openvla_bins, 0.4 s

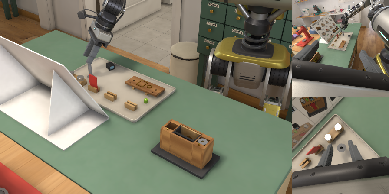R -209 -147 1339, -47 81 36, -34 -54 77, 41. L 433 -270 1043, -94 7 33, 31 -18 93, 110. Base. Camera 734, 0 -82 -57

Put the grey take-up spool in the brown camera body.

129 135 133 128 128 128 96 128 128 128 128 128 128 255 128 128 128
